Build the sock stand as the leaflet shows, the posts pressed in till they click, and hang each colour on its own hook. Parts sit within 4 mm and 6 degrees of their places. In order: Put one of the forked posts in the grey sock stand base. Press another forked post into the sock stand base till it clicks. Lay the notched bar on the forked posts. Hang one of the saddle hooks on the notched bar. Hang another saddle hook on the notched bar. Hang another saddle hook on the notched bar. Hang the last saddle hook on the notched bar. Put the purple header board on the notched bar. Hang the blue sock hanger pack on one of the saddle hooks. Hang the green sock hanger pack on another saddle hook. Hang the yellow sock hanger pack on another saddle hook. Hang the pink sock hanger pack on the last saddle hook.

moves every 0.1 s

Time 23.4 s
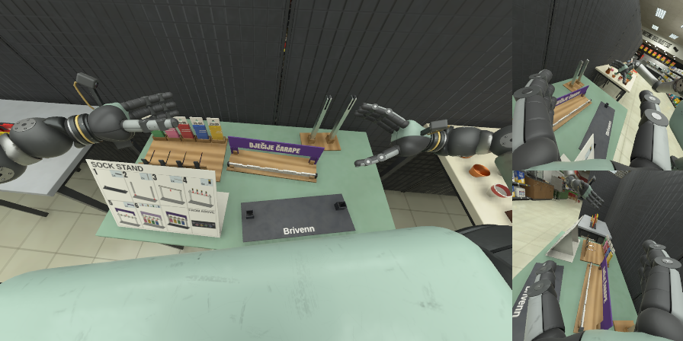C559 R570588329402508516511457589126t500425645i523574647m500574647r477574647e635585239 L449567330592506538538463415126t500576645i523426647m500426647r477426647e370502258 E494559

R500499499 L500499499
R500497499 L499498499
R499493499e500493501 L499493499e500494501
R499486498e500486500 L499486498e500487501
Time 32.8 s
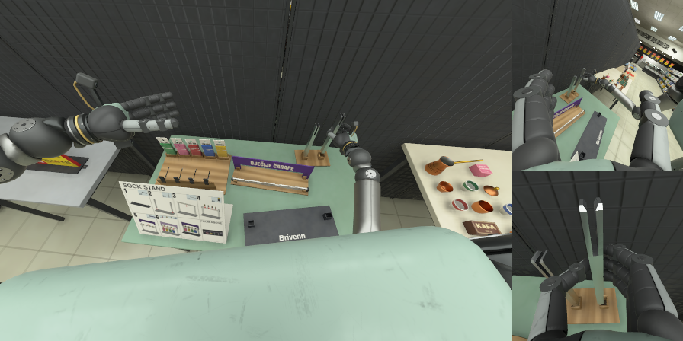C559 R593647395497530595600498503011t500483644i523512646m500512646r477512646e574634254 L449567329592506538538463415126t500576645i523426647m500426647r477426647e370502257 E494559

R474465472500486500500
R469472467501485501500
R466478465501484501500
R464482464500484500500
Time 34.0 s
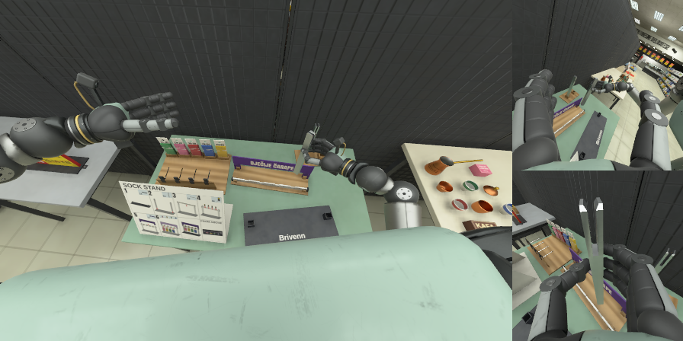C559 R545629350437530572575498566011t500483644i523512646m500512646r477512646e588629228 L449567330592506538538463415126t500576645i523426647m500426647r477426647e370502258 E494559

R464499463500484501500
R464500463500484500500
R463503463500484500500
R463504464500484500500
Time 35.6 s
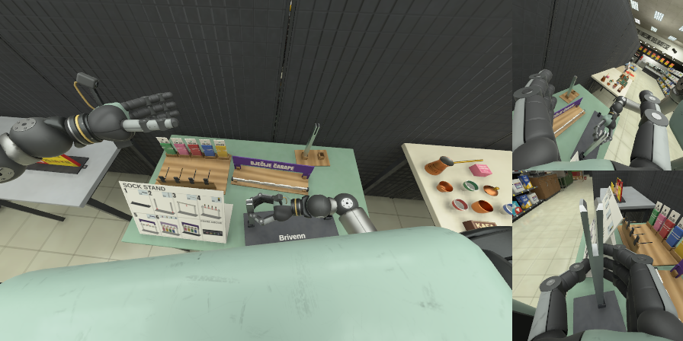C559 R494654301405531506506497600011t500483644i523512646m500512646r477512646e590628228 L449567330592507539538463415126t500576645i523426647m500426647r477426647e370502258 E494559

hold
hold
hold
hold
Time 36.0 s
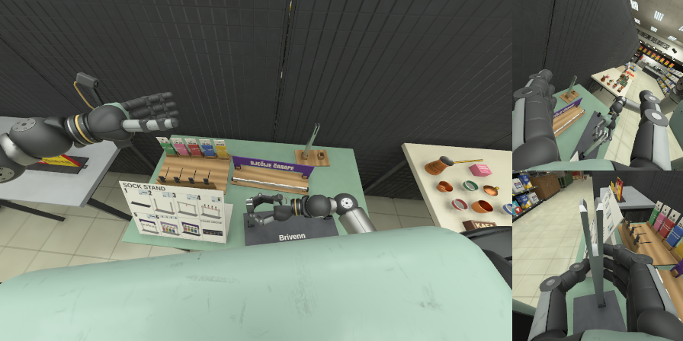C559 R494654301405531507506497600011t500483644i523512646m500512646r477512646e590628228 L449567330592506538538463415126t500576645i523426647m500426647r477426647e370502258 E494559

R500504501500497501500
R499509502500496502500e505500517
R500512502500497502500e508499514
R501512500e506498508
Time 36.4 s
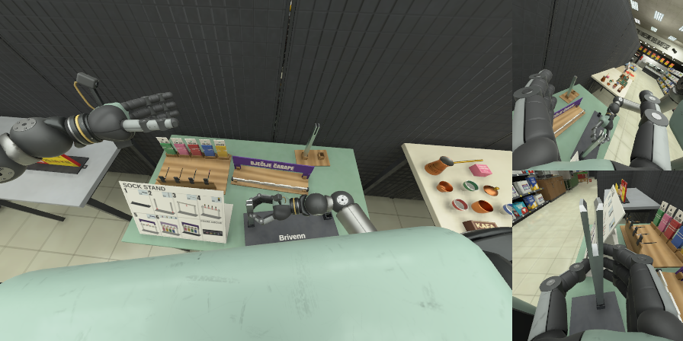C559 R494658301404529502502497600011t500483644i523512646m500512646r477512646e592628233 L449567330592506539538463415126t500576645i523426647m500426647r477426647e370502258 E494559

R501512499e503499503
R501512498
R501513499
R500512499
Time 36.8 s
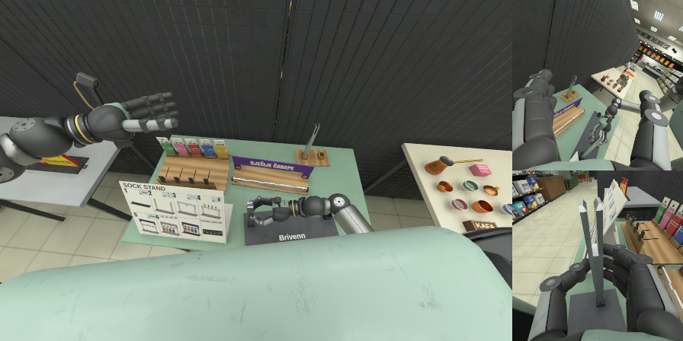C559 R494664302404529502502497600011t500483644i523512646m500512646r477512646e592628234 L449567330592506539538463415126t500576645i523426647m500426647r477426647e370502258 E494559

R500512499
R501512499
R501512499
R502515498
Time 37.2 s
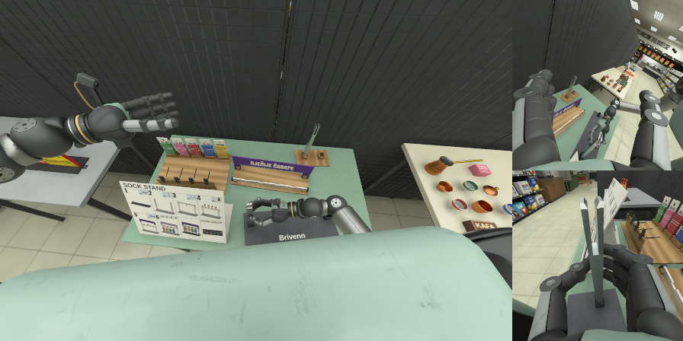C559 R493667302404527502502497600011t500483644i523512646m500512646r477512646e591629235 L449567330592506538538463415126t500576645i523426647m500426647r477426647e370502258 E494559

R502515498t500533481r500481492
hold
hold
hold
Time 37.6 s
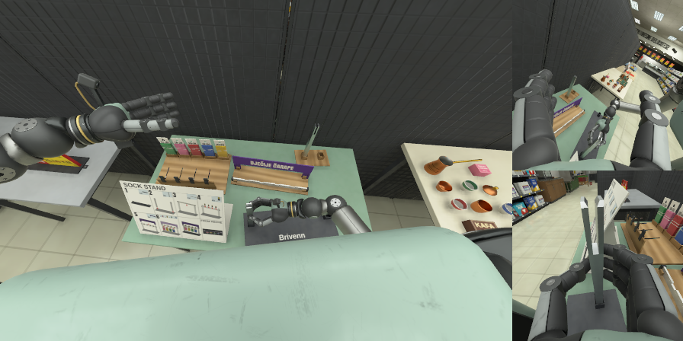C559 R493667303404527502502496600011t500483644i523512646m500512646r477512646e591629236 L449568330592506539538463415126t500576645i523426647m500426647r477426647e370502259 E494559

R502508498
R502502498
R502496499
R502492499
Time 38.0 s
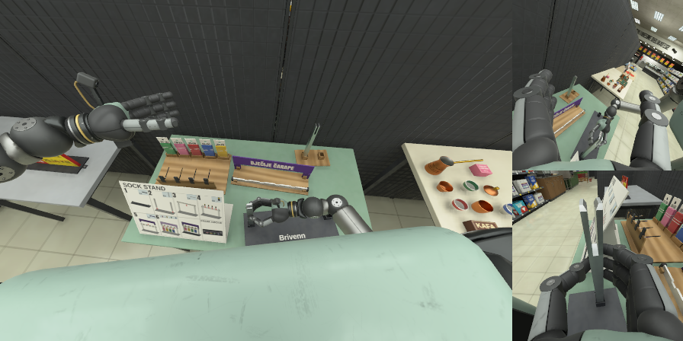C559 R493666301404529502502498600011t500483644i523512646m500512646r477512647e592628234 L449567330592506539538463415126t500576645i523426647m500426647r477426647e370502258 E494559

R502491499
hold
hold
hold
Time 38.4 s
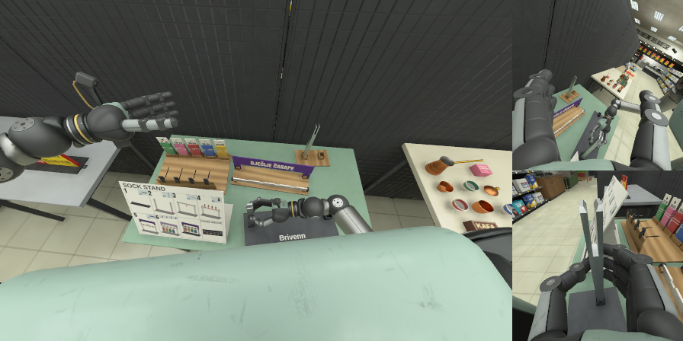C559 R493666301404530502502498600011t500483644i523512646m500512646r477513647e592628234 L449567329592506539538463415126t500576645i523426647m500426647r477426647e370502257 E494559

hold
hold
R501499499500500500500
hold
R501498499
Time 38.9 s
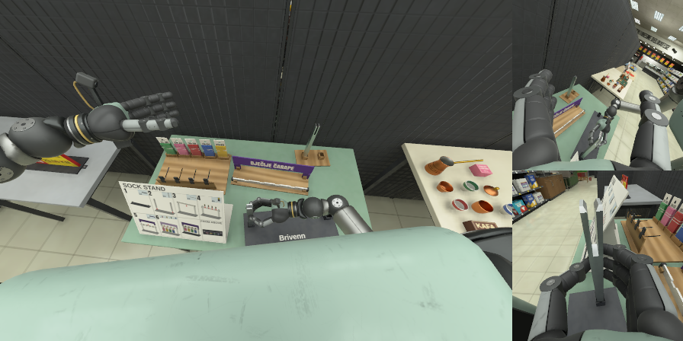C559 R493666301405530502502498600011t500483644i523512646m500512646r477513647e592628234 L449567329592506538538463415126t500576645i523426647m500426647r477426647e370502257 E494559

hold
Rt500530483i500483492m500483492r500482492
Rt500514494i500492497m500492497r500492497
Rt500499500i500500501m500500501r500500501
Ri500501500m500501500r500501500
hold
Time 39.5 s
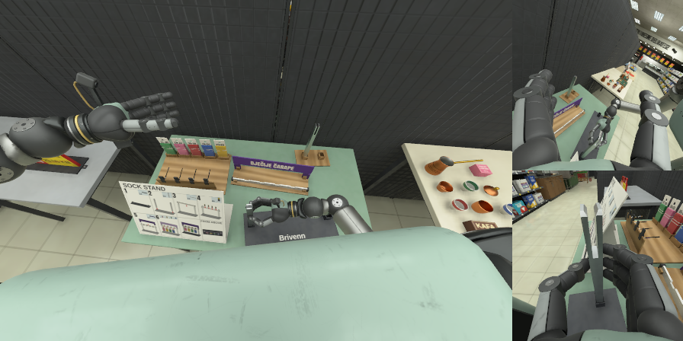C559 R493665302404529503502497600015t500481644i523513647m500513647r477514647e592628234 L449567329592506538538463415126t500576645i523426647m500426647r477426647e370502257 E494559

Rt500500499i500501499m500501499r500501499
Rt500499499i500502499m500502499r500502499
Rt500495500i500507500m500507500r500507500
Rt500489500i500511500m500511500r500512500
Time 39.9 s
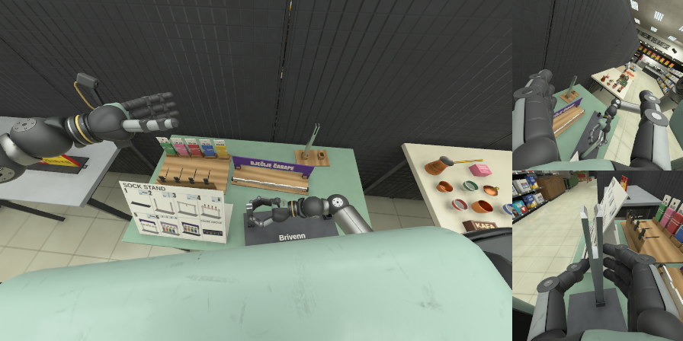C559 R493665302404529502502498600019t500479644i523516646m500516646r477516647e592628234 L449568330592506538538463415126t500576645i523426647m500426647r477426647e370502258 E494559

Rt500488501i500512500m500512500r500512500
Rt500492501
Rt500497501i500505500
hold
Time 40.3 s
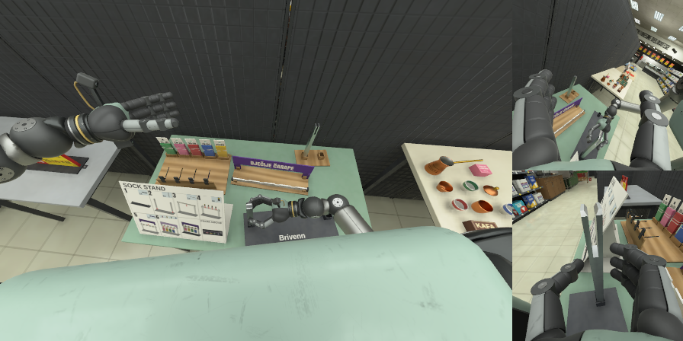C559 R493666302404529502502498600040t500469645i523527646m500527646r477527647e592628234 L449567330592506539538463415126t500576645i523426647m500426647r477426647e370502258 E494559

R510495500t500501500
R523489502
R535485505500503501500
R542485510500507501500
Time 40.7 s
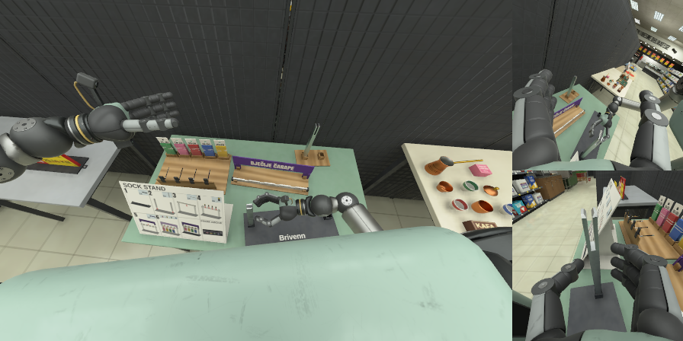C559 R502662303404529504504498600040t500470645i523528646m500528646r477528647e598625233 L449567330592506538538463415126t500576645i523426647m500426647r477426647e370502258 E494559

R541489518500512500500
R536492528500516500500
R532495533500518500500
R530496535500520500500
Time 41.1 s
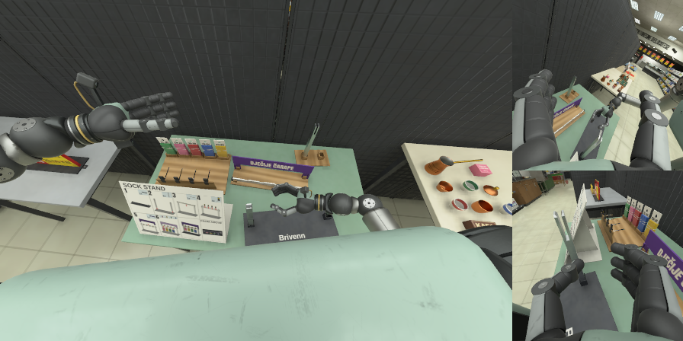C559 R518658314408529525525498597040t500470645i523528646m500528646r477528647e601622226 L449567330592506538538463415126t500576645i523426647m500426647r477426647e370502258 E494559

R528497534500520500500
R526498533500519500500
R526498533501519500500
R525498532500520500500
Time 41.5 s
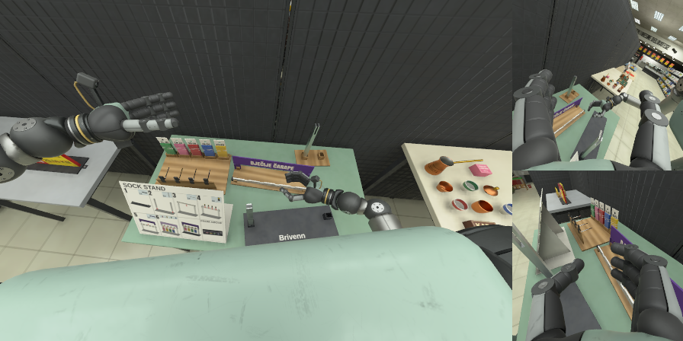C559 R531657330418529550552498586040t500470645i523528646m500528646r477528647e597623221 L449567330592506538538463415126t500576645i523426647m500426647r477426647e370502258 E494559

R525499531500520500500
R524499530500519500500
R524499531500519500500
R523499531501519500500
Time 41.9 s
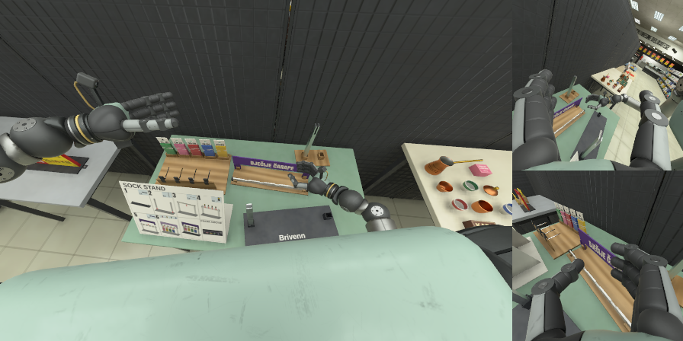C559 R542657344436530571574499567040t500470645i523528646m500528646r477528647e589626219 L449567330592506539538463415126t500576645i523426647m500426647r477426647e370502258 E494559

R524500530500519500500
R524500529500519500500
R525500530500520500500
R525501529500520500500
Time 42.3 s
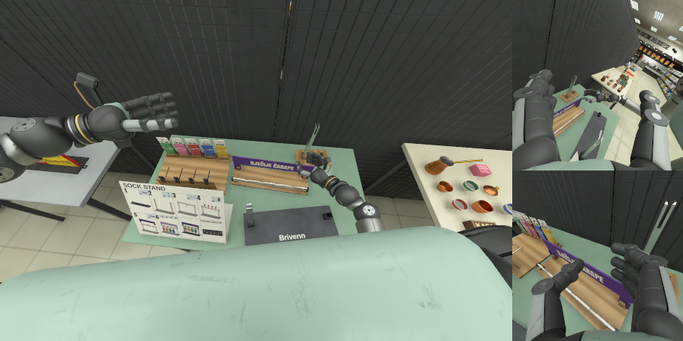C559 R553658358459529586590499543040t500470645i523528646m500528646r477528647e578631221 L449567330592506539538463415126t500576645i523426647m500426647r477426647e370502258 E494559

R524501529500519500500
R525502530500519499500
R526503531500519500500
R524504530500519500500
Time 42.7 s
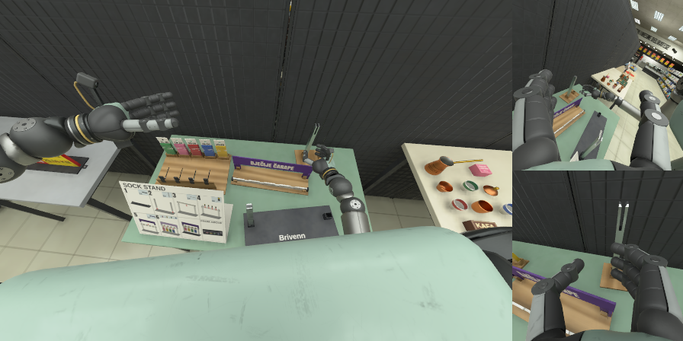C559 R565659372484530594599499517040t500470645i523528646m500528646r477528647e567634228 L449567330592506539538463415126t500576645i523426647m500426647r477426647e370502258 E494559

R520506529500518500500
R512507526500515500500
R506505518500510499500
R502501507
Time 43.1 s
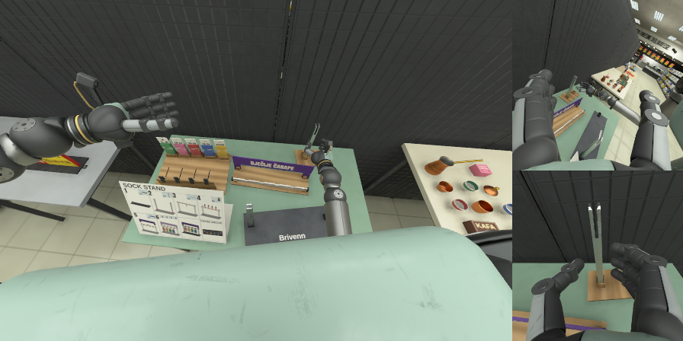C559 R571662383505530595600499495040t500470645i523528646m500528646r477528647e557636238 L449567330592506539538463415126t500576645i523426647m500426647r477426647e370502257 E494559

R502500500500502500500
R501499499
hold
hold
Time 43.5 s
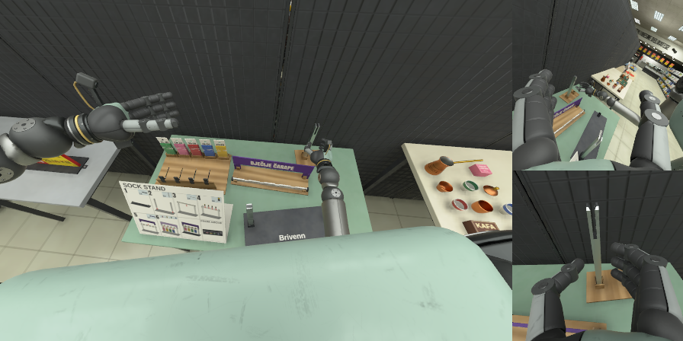C559 R572662384507530595600499493040t500470645i523528646m500528646r477528647e556636239 L449567330592506538538463415126t500576645i523426647m500426647r477426647e370502258 E494559

R501503510
R501506520500501500500
R502507525
R501507525
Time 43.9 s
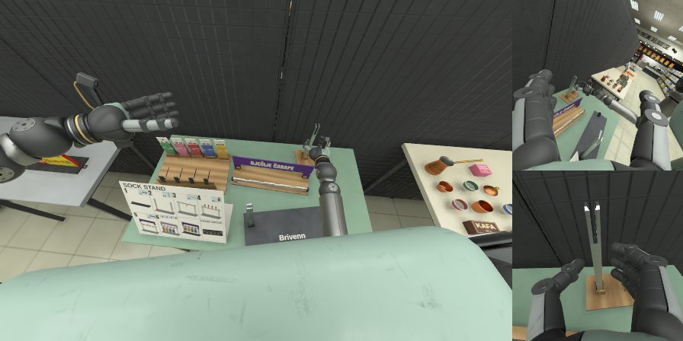C559 R572664391507530595600499493040t500470645i523528646m500528646r477528647e556636247 L449567330592506539538463415126t500576645i523426647m500426647r477426647e370502258 E494559

R501507522
R501506518
R501503511
hold
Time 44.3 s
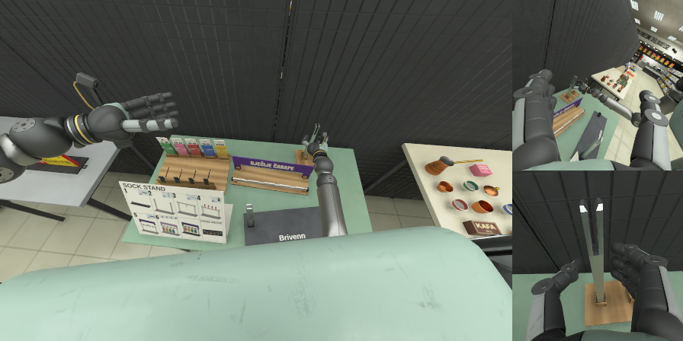C559 R572667399507530595600499493040t500470645i523528646m500528646r477528647e556636255 L449567329592506539538463415126t500576645i523426647m500426647r477426647e370502257 E494559

R501499500
hold
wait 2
Rt500503500i500497500m500497500r500496500
Rt500505500i500496500m500496500r500495500
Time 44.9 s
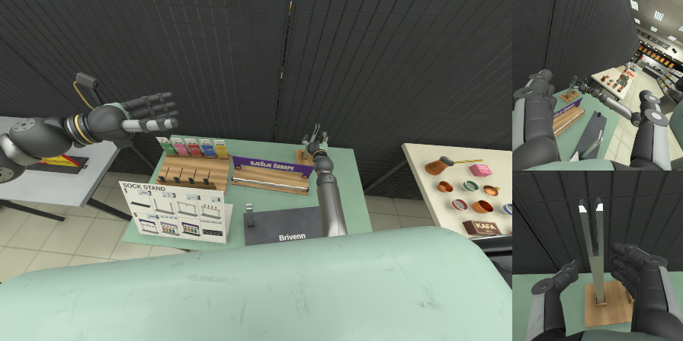C559 R572667399507530595600499493040t500470645i523528646m500528646r477528647e556636255 L449567329592506538538463415126t500576645i523426647m500426647r477426647e370502257 E494559

Ri500496500r500495500
Rt500505500i500496500m500496500r500495500
Rt500505500i500496500m500496500r500495500
Rt500505500i500496500m500496500r500495500
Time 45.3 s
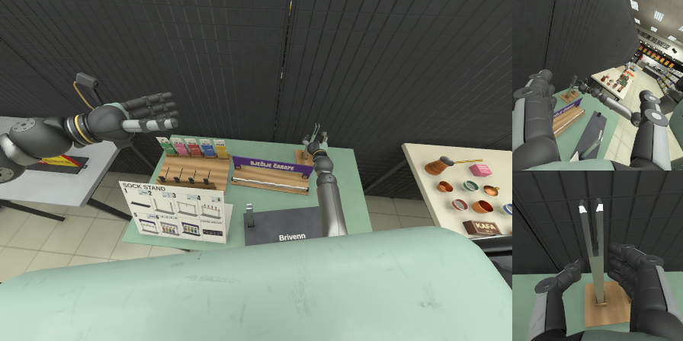C559 R572667399507530595600499493029t500476645i523523646m500523646r477521647e556636255 L449567329592506538538463415126t500576645i523426647m500426647r477426647e370502257 E494559

Rt500505500i500496500m500496500r500495500
Rt500505500i500496500m500496500r500495500
Rt500505500i500496500m500496500r500495500
Rt500505500i500496500m500496500r500495500
